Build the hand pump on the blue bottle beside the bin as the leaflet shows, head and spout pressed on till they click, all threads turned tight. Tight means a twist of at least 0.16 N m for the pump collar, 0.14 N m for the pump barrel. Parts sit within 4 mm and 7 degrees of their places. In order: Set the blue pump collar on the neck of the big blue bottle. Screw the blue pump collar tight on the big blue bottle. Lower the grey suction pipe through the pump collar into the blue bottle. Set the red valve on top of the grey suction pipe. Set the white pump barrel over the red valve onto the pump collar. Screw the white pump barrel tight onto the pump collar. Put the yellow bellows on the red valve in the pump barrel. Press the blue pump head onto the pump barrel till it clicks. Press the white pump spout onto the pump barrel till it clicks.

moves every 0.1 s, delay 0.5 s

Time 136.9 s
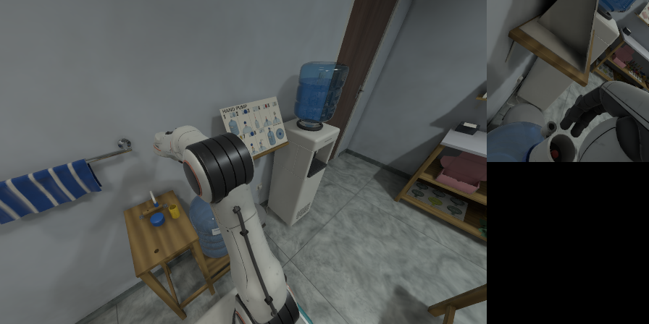C537 R455642402500600499576501565068t522522676i534611678m508611678r486557593l470556585e494542302

R501499500501477501500
R501499500501478501500
R502498500500479501500
R502498500500481501500
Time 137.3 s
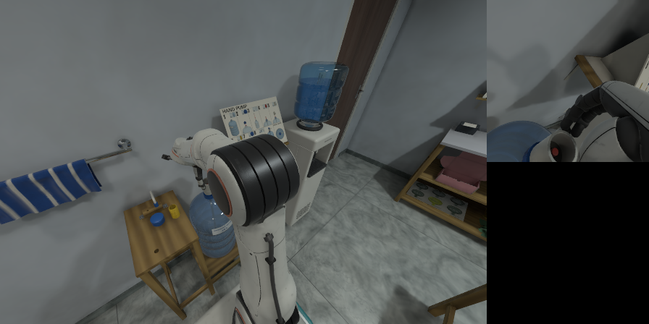C537 R455642402500600499522501597068t522522676i534611678m508611678r486557593l470556585e504538291

R501499501500482501500
R501499501500483501500
R501499501500483501500
R501499500500483501500
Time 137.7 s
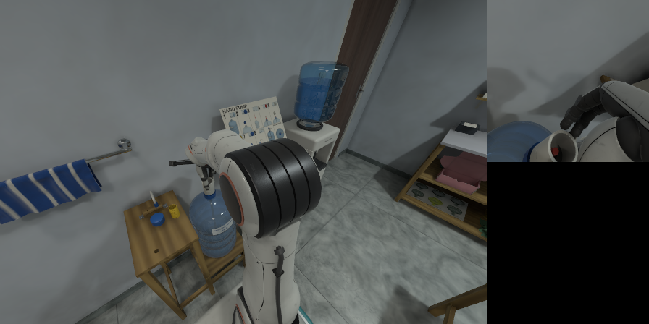C537 R455642402501600499486501599068t522522676i534611678m508611678r486557593l470556585e508536287

R501500500500483502500
R501500500500481501500
R501501500500479501500
R500502500499478501500
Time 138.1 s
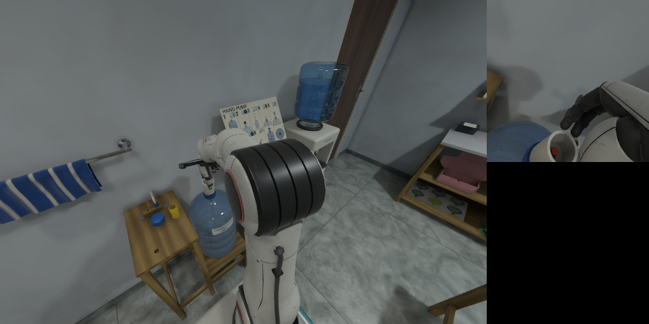C537 R456642403501600499459501591068t522522676i534611678m508611678r486557593l470556585e509536287

R500503501499479501500
R500503501499478501500
R500501500499472501500
R500500500499466501500
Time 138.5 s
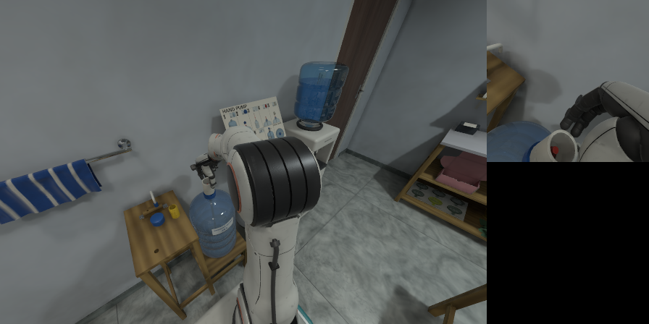C537 R456642403501600500432500573068t522522676i534611678m508611678r486557593l470556585e509537291

R500500500499464501500t500503500i500496500m500496500
R501500501499467501500t500509500i500491500m500491500
R501499500499474501500t500501500i500499500m500499500
R501499500498485500500t500512498i499495499m500495498r500500498l501500498
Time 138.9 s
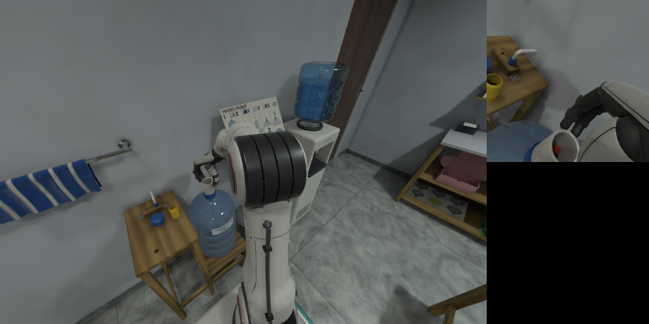C537 R455643403501600500413501549068t522522676i534611678m508611678r486557593l470556585e509538297

R501500499t501525495i498489497m500489496r500500496l501500496
R501500499499500500500t503540489i498479496m500480494r500500496
Rt504538489i498479496m500482495r500500496l501501496
R500499499500503500500t504538489i498479496m500481495r500500496l501501496
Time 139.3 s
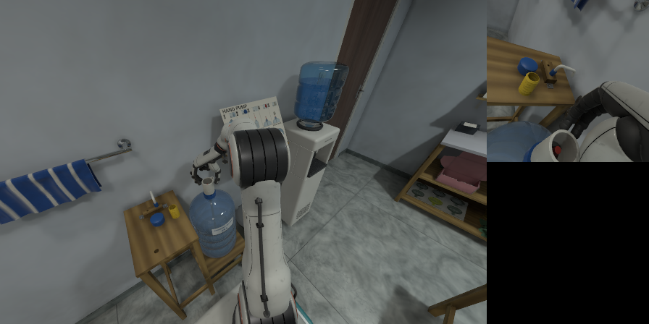C537 R455643403500600501400500500057t522527676i534605678m508605678r486557593l470556585e507543311

R500500498500515500500r500500496
R501501498500527500500i498479495r499501496l500501497
R501501498500533500500t504537489i498481496m499484495r499501496l500501497
R501501498501537500500t504534490i498482496m499485495r499501496l500501497
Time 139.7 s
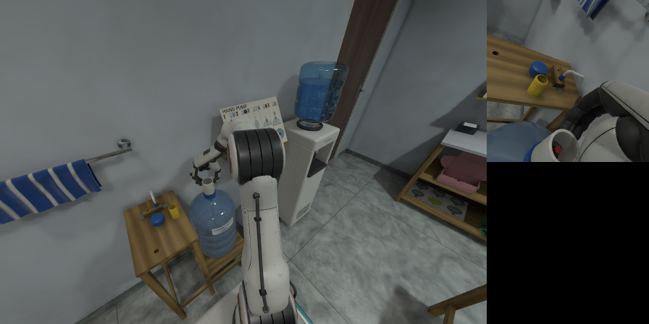C537 R455643403500600500400500492049t521533675i534604678m509602677r486557589l470556581e507545316

R501501498501536500500t504531492i498484497m500486496r500501496l500501497
R501501498501529500500t504529493m500487497l500501497
R501501498501523499500t504528493i498485497r500502498l500501498
R500501498501521499500t504527493m500488496l500501499
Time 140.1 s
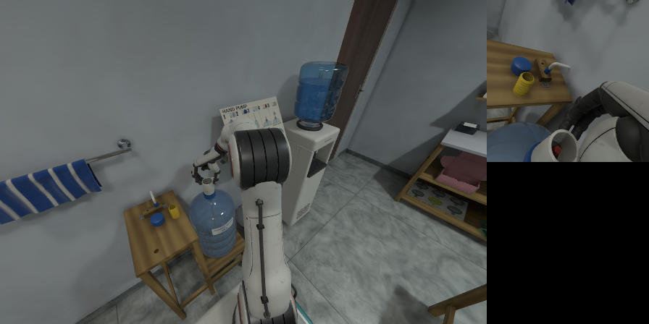C537 R455643403500600499402500519048t521533676i534603678m509602677r486557585l470557577e508543310

R500502498501521499500t504526494i498485497r499502499
R501501498501520499500i498486497m500488497r499502499
R500501498500519499500t503527493i498485497m500488497
R500501499500518500500t503528493i498484497
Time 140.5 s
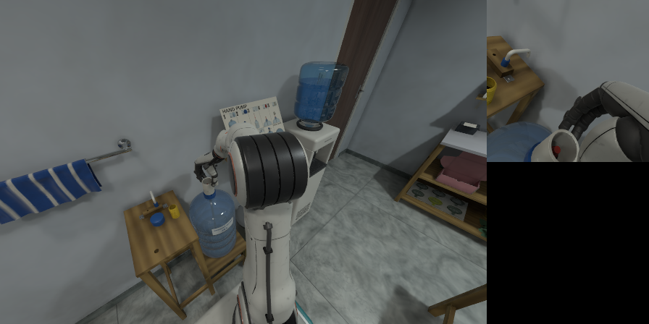C537 R456643403499600499422500562049t521533676i534603678m509602677r486558580l469559573e509538297

R500501499500517500500m500487496
R500501499500517499500
R500501499500517499500
R500501499501517499500
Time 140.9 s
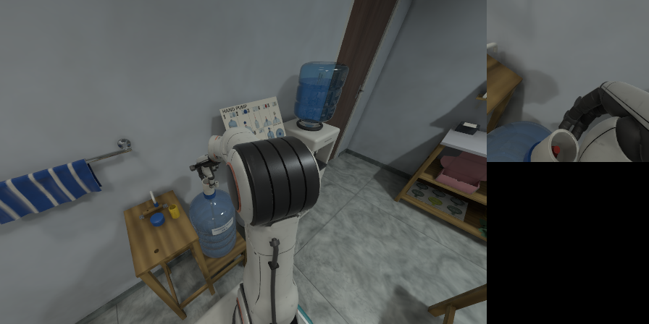C537 R456644403500600499445500583049t522533676i534604678m509602677r485560579l469560572e509537290

R500501499500519499500
R500501499500522499500
R500501499500523499500
R500501499500523499500
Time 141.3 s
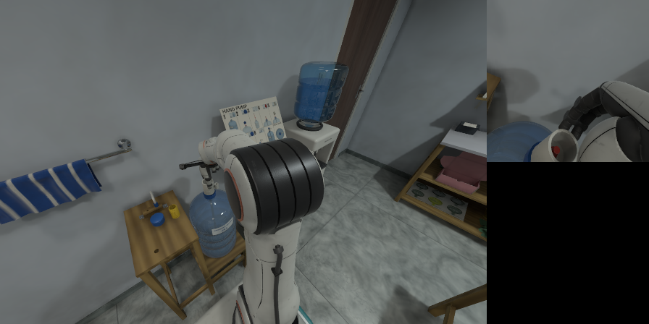C537 R456644403499600499469501595049t522533676i534603678m509602677r485561579l469560572e509536288

R500501500500526499500
R500501500500536499500
R500501500500544499500
R499501500500549499500t503527493i498486497m499489497
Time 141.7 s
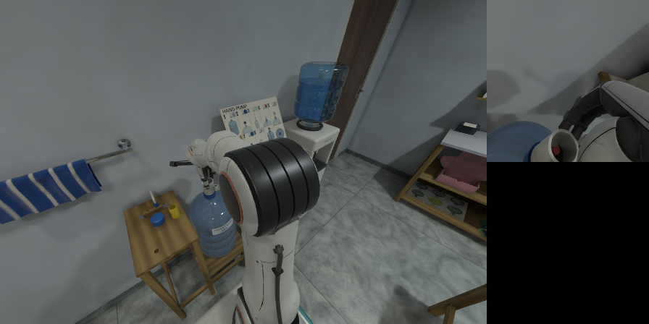C537 R456644402499600500499500600049t522533676i534603678m509602677r485561579l469560572e508537287

R499501500499549499500
R500501500499550499500
R500501501499551499500t503525494i498487497m500490497
R500501501499545499500t501512498i499494499m500495499
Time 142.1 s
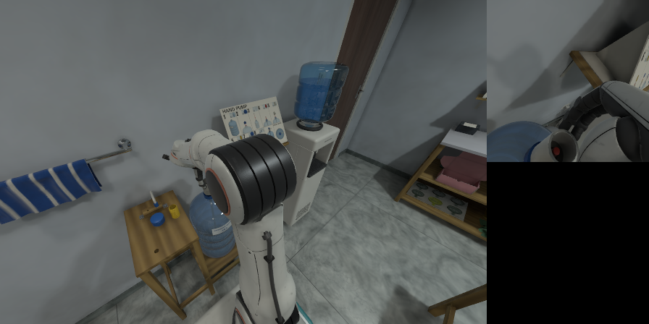C536 R455644402499600500545501589049t522532676i534603678m509602677r485561579l469560572e503538292

R501501500499534499500t501500500i500501500m501500500
R501501500499522499500t500499500m500501500
R501501500499510500500t500499500i500502500m500502500
Rt500499500i500502500m500502500
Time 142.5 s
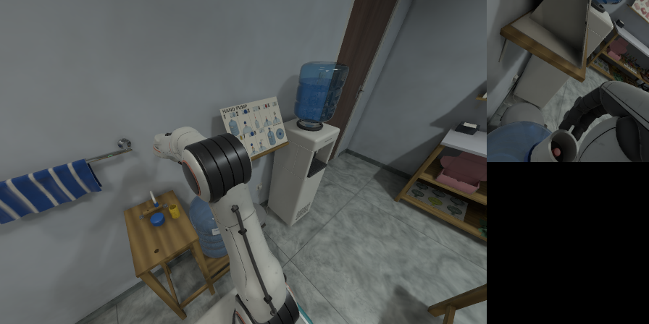C537 R455644402499600501594501534049t522532676i534603678m508601677r485561579l469560572e490545307

Rt501498500i500504500m500503500
Rt500492500i500506500m500507500r500499502l500500503
Rt500491500r500497509l501497507
Rt500494500r500498507l502495507
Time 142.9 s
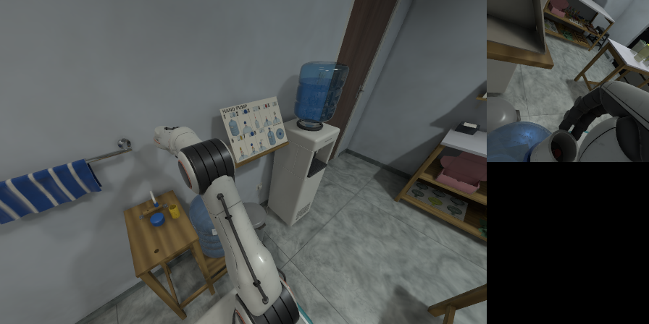C537 R455644402500600500600500490053t522529676i534604678m508603677r485561579l469560572e482554319

R501498500500496500500t500499500m501502500l501497507
R501495500500484500500r500498505l500501504
R501493499500471500500l500501504
R502494498500459500500r500498504
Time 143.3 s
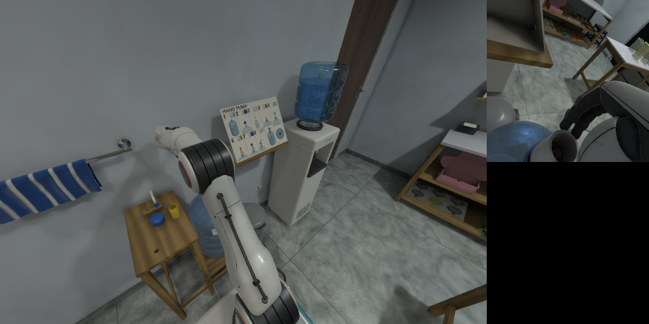C537 R455644402500600500599500490063t522525676i534610678m508608677r486560581l468560574e481555320

R502497499501453500500r500500503
R501498499501450501500r500501502l501499501
R501498499501451501500r500501502
R502498499501452501500
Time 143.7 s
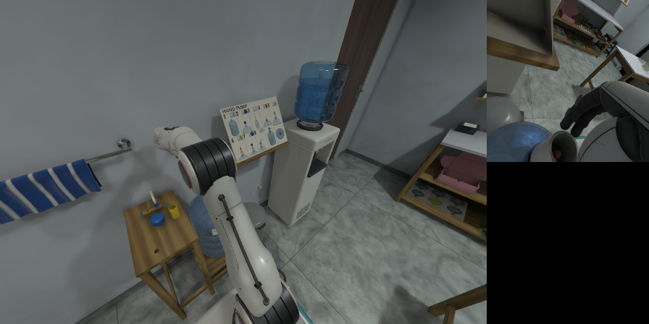C537 R455643402500600499600500507068t522521676i534611678m509611677r486557589l469556582e483553318

R502498499501454501500
R501498500501460501500
R501498500501469501500
R501498500501475501500
